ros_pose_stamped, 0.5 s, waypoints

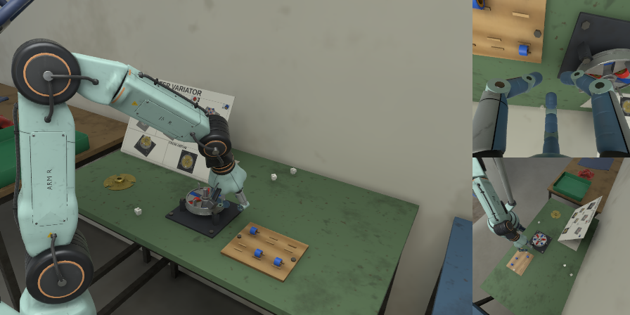R 375 -172 939, 41 0 -91, 38 91 17, 30, tips 0 -23 146, 20 12 147, -20 11 146. Base. Camera -375 -585 1523, 78 43 -47, 49 -87 2
pose: {position: {x: 0.3752, y: -0.1715, z: 0.9392}, orientation: {x: 0.206, y: 0.956, z: 0.043, w: 0.204}}
gripper: {position: 0.0298}
thumb: {thumb_x: 0.0000, thumb_y: -0.0229, thumb_z: 0.1462}
index: {index_x: 0.0200, index_y: 0.0116, index_z: 0.1468}
middle: {middle_x: -0.0197, middle_y: 0.0113, middle_z: 0.1465}
base: {forward: 0.0000, left: 0.0000, turn_left: 0.000}

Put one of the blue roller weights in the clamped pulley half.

pose: {position: {x: 0.3585, y: -0.2257, z: 0.9041}, orientation: {x: 0.276, y: 0.922, z: 0.060, w: 0.266}}
index: {index_x: 0.0200, index_y: 0.0117, index_z: 0.1468}
middle: {middle_x: -0.0198, middle_y: 0.0113, middle_z: 0.1465}
base: {forward: 0.0002, left: -0.0007, turn_left: 0.000}
